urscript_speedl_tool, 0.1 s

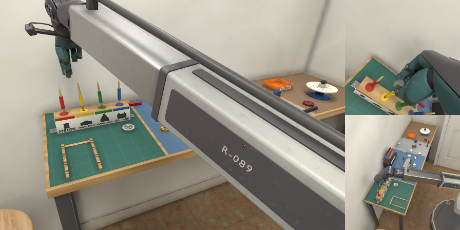R -325 265 739, 1 100 0, -45 1 89, 7, tips 15 36 121, 24 59 122, 7 57 123, -8 29 64, -17 31 56. Base. Camera 475, 2 48 88, 100 -4 0

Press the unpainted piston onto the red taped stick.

speedl(in_tool([0.032, 0.022, 0.018, 0.00, 0.00, 0.00]), a=5)
rq_move(255)
set_thumb([0.000, 0.000, 0.000])
set_index([0.000, 0.000, 0.000])
set_middle([0.000, 0.000, 0.000])
set_ring([0.000, 0.000, 0.000])
set_little([0.000, 0.000, 0.000])
set_base([0.000, 0.000, 0.00])
